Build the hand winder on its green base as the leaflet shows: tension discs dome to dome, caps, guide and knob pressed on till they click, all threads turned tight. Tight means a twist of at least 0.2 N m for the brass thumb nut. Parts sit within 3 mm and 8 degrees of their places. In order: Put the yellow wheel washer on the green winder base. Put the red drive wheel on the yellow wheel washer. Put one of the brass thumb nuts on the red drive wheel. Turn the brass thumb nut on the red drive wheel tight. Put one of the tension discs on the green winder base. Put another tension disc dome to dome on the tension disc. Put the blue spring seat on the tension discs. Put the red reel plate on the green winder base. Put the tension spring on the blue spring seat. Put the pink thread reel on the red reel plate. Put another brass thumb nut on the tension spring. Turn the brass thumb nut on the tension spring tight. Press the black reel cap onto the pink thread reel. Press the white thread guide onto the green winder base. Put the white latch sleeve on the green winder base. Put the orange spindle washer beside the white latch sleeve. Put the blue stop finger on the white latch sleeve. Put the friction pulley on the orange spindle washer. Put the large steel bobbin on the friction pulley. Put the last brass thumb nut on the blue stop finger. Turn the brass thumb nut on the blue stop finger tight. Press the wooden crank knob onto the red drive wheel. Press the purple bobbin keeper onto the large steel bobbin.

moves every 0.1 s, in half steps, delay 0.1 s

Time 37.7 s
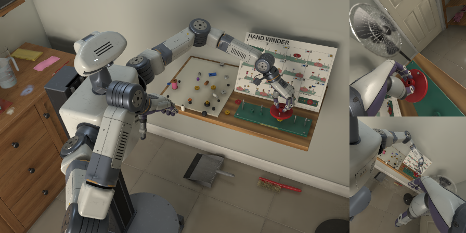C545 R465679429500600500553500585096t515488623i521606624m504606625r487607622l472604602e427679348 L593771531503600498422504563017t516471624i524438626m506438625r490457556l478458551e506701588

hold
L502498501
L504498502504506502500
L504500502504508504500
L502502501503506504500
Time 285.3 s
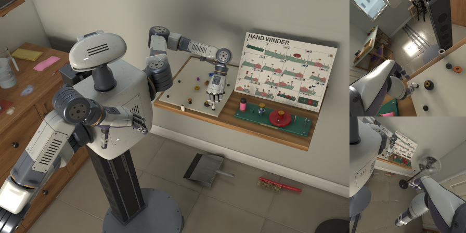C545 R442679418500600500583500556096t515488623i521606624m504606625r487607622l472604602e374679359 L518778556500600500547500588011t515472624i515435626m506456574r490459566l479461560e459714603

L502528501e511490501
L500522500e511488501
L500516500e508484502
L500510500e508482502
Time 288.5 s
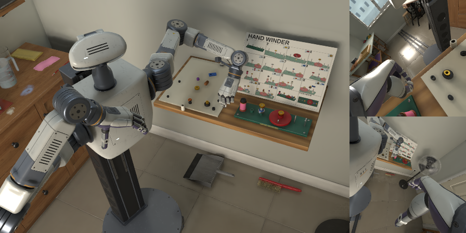C545 R442679418500600500583500556096t515488623i521606624m504606625r487607622l472604602e374679359 L534773545500600499560501580002t515466624i516443625m507455563r490457556l478458551e480708602

L591486461496530498500e614506457
L588496477498530499500
L578506497499528502500
L565518517499524502500
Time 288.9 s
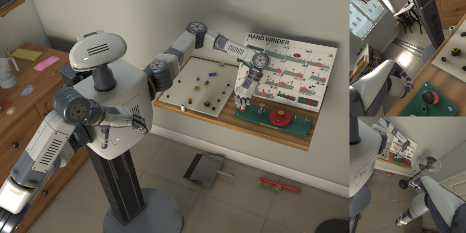C545 R442679418500600500583500556096t515488623i521606624m504606625r487607622l472604602e374679359 L551770538499600496575503566002t515466624i516443625m507455563r490457556l478458551e503708594

L554528536500522500500
L541534543502520501500
L531532536504516502500
L522524522504510502500
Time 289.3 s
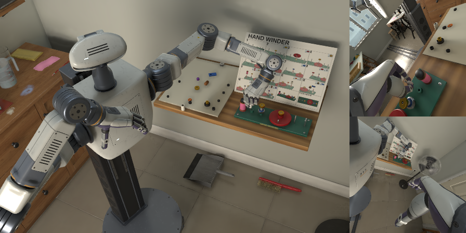C545 R442679418500600500583500556096t515488623i521606624m504606625r487607622l472604602e374679359 L561776545497600496584504554002t515466624i516443625m507455563r490457556l478458551e514707587

hold
hold
hold
hold
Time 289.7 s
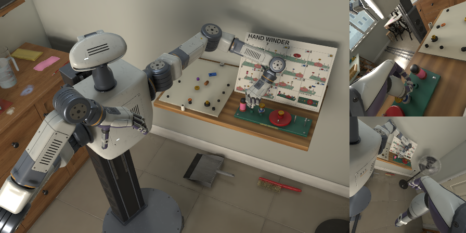C545 R442679418500600500583500556096t515488623i521606624m504606625r487607622l472604602e374679359 L563778547496600498586504552002t515466624i516443625m507455563r490457556l478458551e518707584

hold
hold
L500504500
L499508502
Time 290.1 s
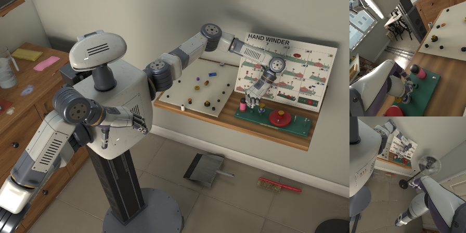C545 R442679418500600500583500556096t515488623i521606624m504606625r487607622l472604602e374679359 L563778547497600498586504552002t515466624i516443625m507455563r490457556l478458551e517707585

L500510504500502500500
L501510503
L502508501
L501508498
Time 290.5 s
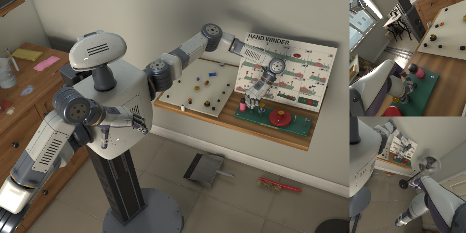C545 R442679418500600500583500556096t515488623i521606624m504606625r487607622l472604602e374679359 L563780547496600498586504551002t515466624i516443625m507455563r490457556l478458551e518707584

L500508500
L500510500
L500508500
L500508500
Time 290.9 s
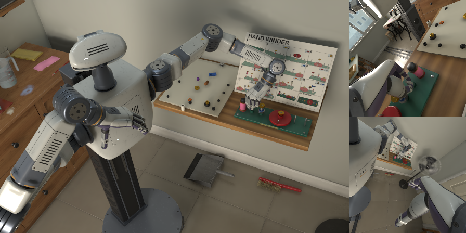C545 R442679418500600500583500556096t515488623i521606624m504606625r487607622l472604602e374679359 L564782547497600498586504551002t515466624i516443625m507455563r490457556l478458551e518707584

hold
hold
hold
L500502500t504475490i505524489m500500501
L500506500t506463481i508535479r500500501
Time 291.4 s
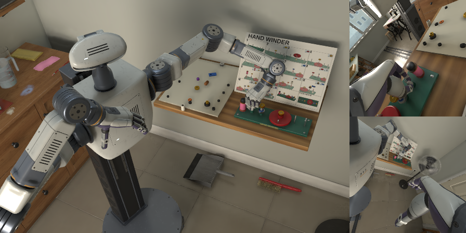C545 R442679418500600500583500556096t515488623i521606624m504606625r487607622l472604602e374679359 L564782547497600498586504551002t515466624i516443625m507455563r490457556l478458551e519707583

L500510500i508536478
L500514500t506463481i508537478r499500500
L500516500m500500499r500500499
L500520500
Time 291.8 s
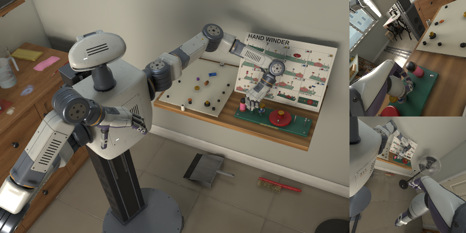C545 R441679418500600500583500556096t515488623i521606624m504606625r487607622l472604602e374679359 L563783547497600498586504551001t515465624i516444625m507455563r490457557l478458551e519707583

L500522500
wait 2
L500508500
L500500500
L500498500
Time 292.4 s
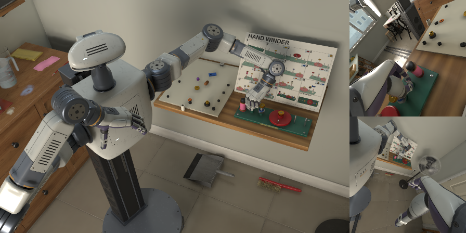C545 R442679418500600500583500556096t515488623i521606624m504606625r487607622l472604602e374679359 L563783547497600498586504551001t515465624i516444625m507455562r490457556l478458551e519707583

L500496500
hold
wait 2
L498500499t502480492i504521491
L498502499t500501500i500501500
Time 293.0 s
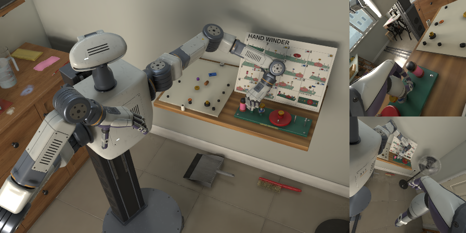C545 R442679418500600500583500556096t515488623i521606624m504606625r487607622l472604602e374679359 L564783547496600498586504551001t515465624i516443625m507455562r490457556l478458551e519707583

Lt500502500i500498500
Lt500503500i500496500
Lt500504500i499493500m500500502r500501502l500501501
Lt500504500i499494500m500503504r500503503l500502504
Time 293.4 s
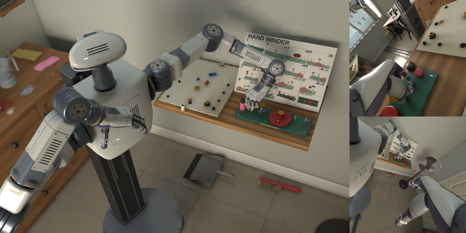C545 R442679418500600500583500556096t515488623i521606624m504606625r487607622l472604602e374679359 L563783547497600498586504551006t515469624i516440626m507455563r490457556l478458551e519706583

Lm500501505r500502506l500501503
L500494500t501500501i500499500m500501508r500501504l501501506
L500484500r500500503
L500468500t500499500m499500505r500500502l501501504
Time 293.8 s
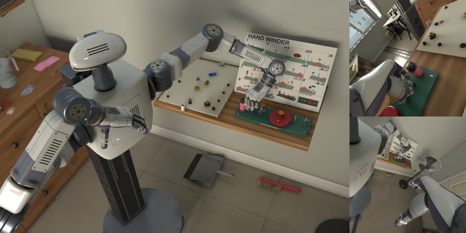C545 R442679418500600500583500556096t515488623i521606624m504606625r487607622l472604602e374679359 L563782547497600498586504551010t515472624i515435626m507457570r490460562l478460557e519706583

L500452500r500500502
L487436503502500501500m500500502r500500502
L464422504504500502500r500500502e458508530
L434422507505498503500t500504500i500497500r500500502e441512542
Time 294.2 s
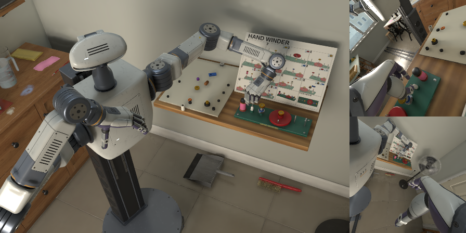C545 R442679418500600500583500556096t515488623i521606624m504606625r487607622l472604602e374679359 L561770548496600499586504551010t515471624i515435626m507457574r490460564l479461559e514707587

L410434510507498504500e421508550
L386454517509498505500e414482551
Re502500501 L373476521511500505500e405458546
L363496523512500506500e402438538
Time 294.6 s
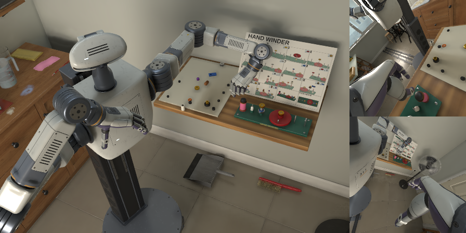C545 R442679418500600500583500556096t515488623i521606624m504606625r487607622l472604602e374679359 L543760550495600503585502552015t515474624i515433626m507457574r490460566l479461559e502707595

L359514523512498508500e396446533
L359528523512498508500
L360540524512498508500
L365548524512500506500
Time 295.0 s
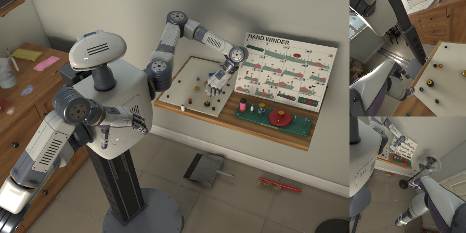C545 R442679418500600500583500556096t515488623i521606624m504606625r487607622l472604602e374679359 L516763555491599512585501553015t515475624i515432626m507457574r490460566l479461559e482697602

L369554524511500505500e407478507
L379554522508500506500e424478500
L399552518506498505500e456454494
L422546517506498505500e495438488
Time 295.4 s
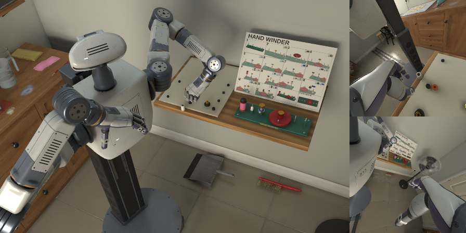C545 R442679418500600500583500556096t515488623i521606624m504606625r487607622l472604602e374679359 L491774560488597519585500553015t515475624i515432626m507457574r490460566l479461559e464692603

L449536512e518442487
L471522508502500501500e519464489
hold
L497502501
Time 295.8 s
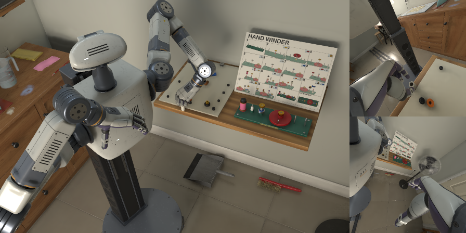C545 R442679418500600500583500556096t515488623i521606624m504606625r487607622l472604602e374679359 L482780562486597522585500553015t515475624i515432626m507457574r490460566l479461559e465682601

hold
hold
hold
L500510500e517498497
L500520500502500501500e530498497
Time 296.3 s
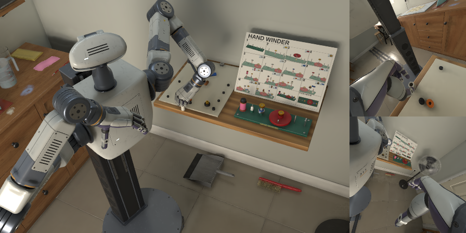C545 R442679418500600500583500556096t515488623i521606624m504606625r487607622l472604602e374679359 L481780562486597522585500553015t515475624i515432626m507457574r490460566l479461559e465681601

L500522500e535496497
L503516499e529496497
L500516500e521498497
L500518500
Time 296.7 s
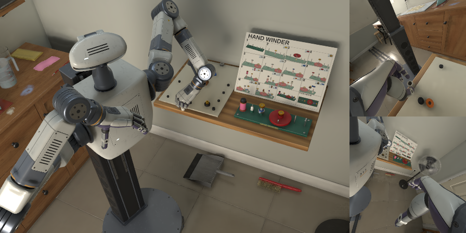C545 R442679418500600500583500556096t515488623i521606624m504606625r487607622l472604602e374679359 L482784562486596523585500553015t515475624i515432626m507457574r490460566l479461559e471681600

L498514499
L500510500
hold
hold
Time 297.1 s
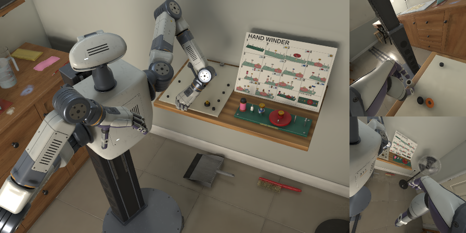C545 R442679418500600500583500556096t515488623i521606624m504606625r487607622l472604602e374679359 L481787562486596522585500553015t515475624i515432626m507457574r490460566l479461559e474682600

hold
Lt500495500i500506500
hold
Lt500495500i500506500
Lt500496500i500507500
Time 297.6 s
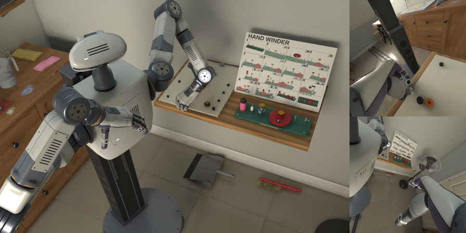C545 R442679418500600500583500556096t515488623i521606624m504606625r487607622l472604602e374679359 L481787562486596522585500553010t515471624i515436626m507457574r490460566l479461559e474682600

Lt500499500i500503499
Lt501495498i501507497m500500499r500500499l500500499
Lt501489497i502510496m500500497r500500497l500500497
Lt501487496i502512496l501500497
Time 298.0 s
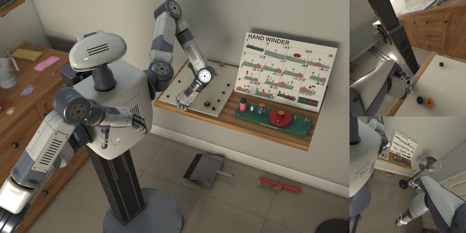C545 R442679418500600500583500556096t515488623i521606624m504606625r487607622l472604602e374679359 L481787562486596522585500553008t515471625i515440625m507457574r490460566l479461559e473682600

Lt501487496m500500497r500500497
Li502512496m500500497r500500497l501499497
Lm500500497
Lt501493499i501508498m500500497r500500497
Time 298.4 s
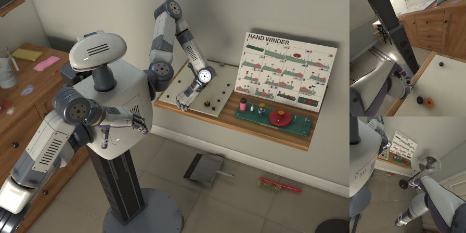C545 R442679418500600500583500556096t515488623i521606624m504606625r487607622l472604602e374679359 L481787562486596522585500553005t515469624i516440625m507456570r490460562l479461556e474682600

Lt501495499i500506498m500500497r500500497l500500498
L500498500m500500497r500499498l500499498
L500486500
L503472499i501505499m500499498r499498499l500499500
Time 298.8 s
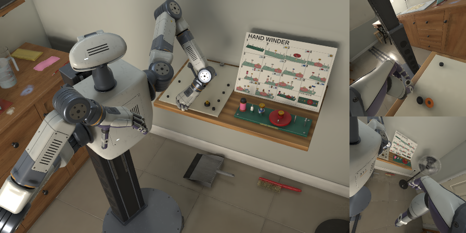C545 R442679418500600500583500556096t515488623i521606624m504606625r487607622l472604602e374679359 L481787562486596522585500553006t515470624i516440625m507456566r491460558l479460553e473682600

L512466495500496500500
L525466490499490502500
L543470486499484502500
L556472483500480500500i501507498
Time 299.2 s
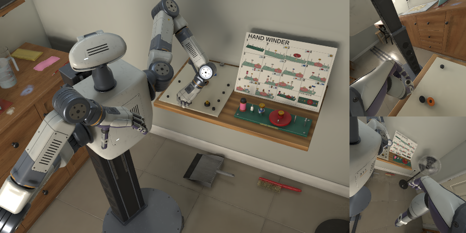C545 R442679418500600500583500556096t515488623i521606624m504606625r487607622l472604602e374679359 L483781561485596522583500556007t515470624i516439626m507455565r490458558l479459553e471679600

L567474478500476500500t501492498i501508497l500500499e516518504
L575474475500472500500t501494499i501507498m500500499r500499499
L585476474500468500500t501492498i501508498
L590478472500466500500t501490497i501509497r500499499l500499499
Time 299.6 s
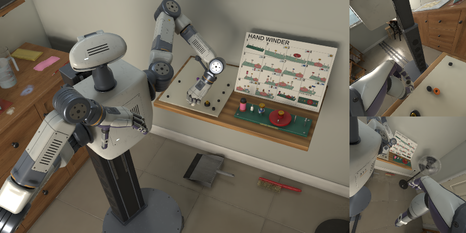C545 R442679418500600500583500556096t515488623i521606624m504606625r487607622l472604602e374679359 L496775557482596519573501568007t515470624i516440625m507455564r490458557l478459552e474682600

L599480469499464502500t501489497i501510497m500500499
L604480467497464501500t501488497i502512496r500500499
L607482466498462499500t501487496i502513495
L609484466500460500500
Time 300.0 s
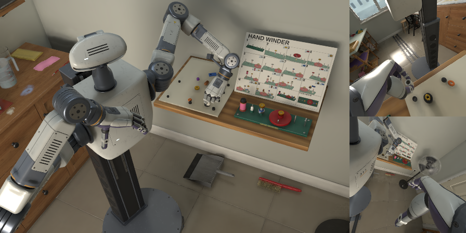C545 R442679418500600500583500556096t515488623i521606624m504606625r487607622l472604602e374679359 L515771551477596514555502584006t515469624i516440625m507455563r490457556l478458551e483686600

L613484463500460500500t501486496i502514495
L616486462500460500500i502513496
L617486463499458497500
L617488463499458497500
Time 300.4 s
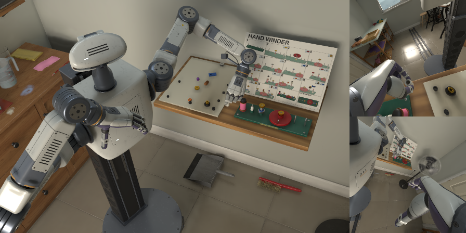C545 R442679418500600500583500556096t515488623i521606624m504606625r487607622l472604602e374679359 L537768543473596506530502595006t515469624i516441625m507455563r490457556l478458551e495691597

L619490464499458497500
L619492464500458500500
L619494464500458500500
L616496465501458498500
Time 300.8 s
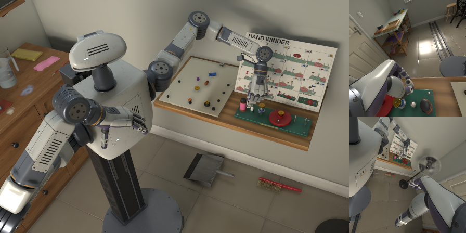C545 R442679418500600500583500556096t515488623i521606624m504606625r487607622l472604602e374679359 L560765536473596498502502600005t515468624i516440625m507455563r490457556l478458551e507696592

L616498467499458497500
L610500468499460497500
L607502469499462497500
L605504470501464498500
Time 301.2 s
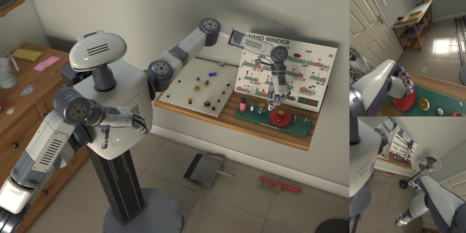C545 R442679418500600500583500556096t515488623i521606624m504606625r487607622l472604602e374679359 L583764528474596490474503596005t515468624i516440625m507455563r490457556l478458551e518701584

L598508474501464498500
L590510476501466498500
L582512479502470496500
L574514482502474496500
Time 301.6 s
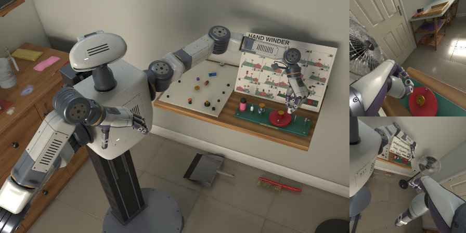C545 R442679418500600500583500556096t515488623i521606624m504606625r487607622l472604602e374679359 L605765522478596483449504586005t515468624i516440625m507455563r490457556l478458551e529707572

L563518487502478496500
L550518489501482498500
L535514493501486498500
L521510497501492498500t501489497i502512496
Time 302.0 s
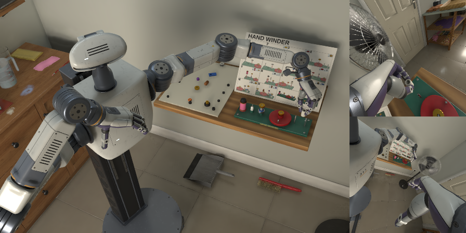C545 R442679418500600500583500556096t515488623i521606624m504606625r487607622l472604602e374679359 L616768519481596481438504579005t515468624i516440625m507455563r490457556l478458551e534710567

L509506500t500493499i501508498
Lt501495499i501506498
Lm500500501r500500501l501501501
Lt501493498
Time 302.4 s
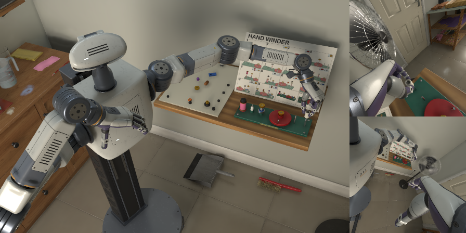C545 R442679418500600500583500556096t515488623i521606624m504606625r487607622l472604602e374679359 L618770518483596480436504576007t515469624i516440626m507455563r490457556l478458551e535711564

Lm499500502
hold
hold
L501500498504500502500
